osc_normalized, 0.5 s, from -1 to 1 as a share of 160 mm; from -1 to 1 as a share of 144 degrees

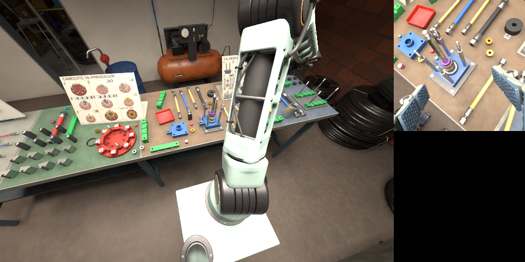R 458 -239 261, 39 45 -80, 75 -66 -1, 102. Base. Camera -10 117 703, 56 -15 -82, -26 -97 0

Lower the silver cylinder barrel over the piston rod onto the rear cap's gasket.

[-0.247, -0.717, -0.196, -0.072, 0.058, 0.027, -0.49, 0.000, 0.000, 0.000]
